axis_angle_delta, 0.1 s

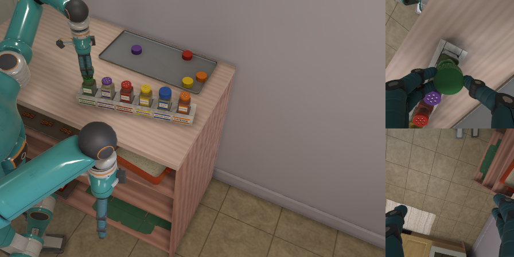R 509 -252 1150, 0 0 -100, 0 100 0, 126, tips 0 -75 146, 12 74 147, -12 74 147. L 303 343 1031, 0 1 -100, -28 96 1, 36, tips 0 27 145, 12 -26 147, -12 -27 146. Base. Camera 666 -685 1947, 3 65 -76, 100 5 8

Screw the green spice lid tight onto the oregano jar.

right position: 0.0 0.0 0.0
left position: -0.3 -0.4 -0.2; rotation: -0.24 -0.01 0.97 2.8; gripper: 2.1; thumb: 0.0 -1.8 -0.6; index: 0.0 1.4 -0.4; middle: 0.0 1.4 -0.4
base: 0.0 0.0 0.0
